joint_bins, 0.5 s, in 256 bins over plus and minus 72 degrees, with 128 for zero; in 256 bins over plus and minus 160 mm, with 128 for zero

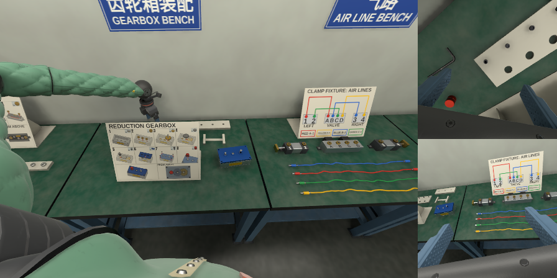R joints -13 47 68 135 -81 92 -10, 420 -581 1373, 77 39 -50, 46 -89 1, 110. L joints 96 64 -123 93 -88 62 -3, 751 536 943, 0 -1 -100, -52 -86 0, 106. Torso joints 828. Base. Head 16 47. Camera 135 23 1586, 65 19 -73, 28 -96 0

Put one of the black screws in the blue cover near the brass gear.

128 128 128 128 128 128 128 255 122 125 127 124 127 122 133 245 129 128 128 128 128 128
